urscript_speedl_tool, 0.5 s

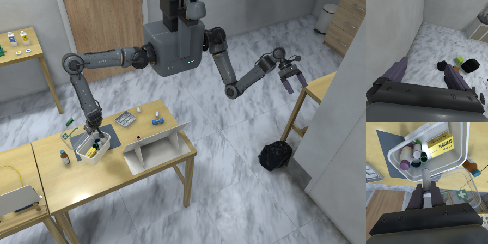R -524 1473 1234, -33 91 27, -62 0 -78, 22. L 644 1062 1219, 47 50 -73, -84 0 -54, 94. Base. Camera 2465, 2 74 67, 100 -3 0

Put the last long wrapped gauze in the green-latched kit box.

speedl(in_tool([0.004, -0.006, 0.017, 0.00, -0.01, 0.01]), a=5) # right
rq_move(208) # right
speedl(in_tool([0.000, 0.000, 0.000, 0.00, 0.00, 0.00]), a=5) # left
rq_move(0) # left
set_base([0.000, 0.000, 0.000])
